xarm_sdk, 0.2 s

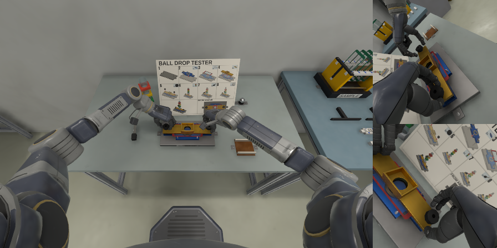R 535 -115 73, 0 0 -100, 94 34 0, 44, tips 15 17 124, 24 76 125, 6 77 125, -10 40 66, -21 39 59. L 533 102 73, 2 -5 -100, 8 100 -5, 24, tips 15 -26 124, 24 -65 126, 6 -65 125, -10 -43 56, -22 -42 51. Base. Head 0 56. Camera 105 0 734, 56 0 -83, 0 -100 0
right.set_servo_cartesian([535.4, -115.2, 73.4, -179.8, 0.1, 109.8])
right.set_gripper_position(392)
right.move_thumb(14.9, 17.1, 124.5)
right.move_index(23.9, 76.2, 125.5)
right.move_middle(6.2, 76.5, 125.4)
right.move_ring(-10.0, 39.9, 65.8)
right.move_little(-21.3, 38.6, 59.3)
left.set_servo_cartesian([533.5, 101.7, 72.8, -177.3, 1.2, 175.2])
left.set_gripper_position(211)
left.move_thumb(15.3, -26.2, 124.1)
left.move_index(23.5, -64.7, 125.7)
left.move_middle(6.2, -65.4, 125.1)
left.move_ring(-9.9, -42.8, 55.5)
left.move_little(-22.0, -42.1, 50.9)
base.move(0.0, 0.0, 0.0)
head.move(0.0, 56.0)

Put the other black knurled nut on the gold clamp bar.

right.set_servo_cartesian([535.7, -115.4, 73.1, -179.8, 0.1, 109.8])
right.set_gripper_position(393)
right.move_thumb(14.9, 16.9, 124.5)
right.move_index(23.9, 75.6, 125.4)
right.move_middle(6.3, 76.9, 125.3)
right.move_ring(-10.0, 39.8, 65.8)
right.move_little(-21.0, 38.6, 59.1)
left.set_servo_cartesian([533.8, 101.6, 72.7, -177.4, 1.2, 175.2])
left.set_gripper_position(229)
left.move_thumb(15.3, -24.4, 124.2)
left.move_index(23.4, -66.2, 125.6)
left.move_middle(6.2, -67.0, 125.2)
left.move_ring(-10.0, -43.0, 55.2)
left.move_little(-21.4, -41.7, 51.3)
